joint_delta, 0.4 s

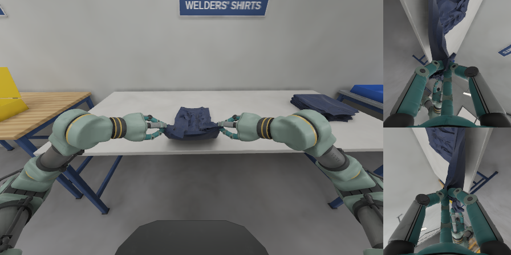R joints 59 45 -35 136 -150 90 68, 512 -117 217, 70 56 -44, -71 54 -45, 0, tips 0 -7 148, 9 5 150, -6 -1 146. L joints 58 44 -33 135 -146 89 65, 509 112 217, 67 -60 -44, 74 50 45, 0, tips 0 7 148, 9 -6 149, -5 -2 148. Torso joints 266. Base. Head 0 36. Camera 113 0 497, 81 0 -59, 0 -100 0

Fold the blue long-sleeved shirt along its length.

R614496485495551603502526t500522486i469481476m526490481 L618499481493550605504525t500478486i471518478m526513479 B500500500 E500500
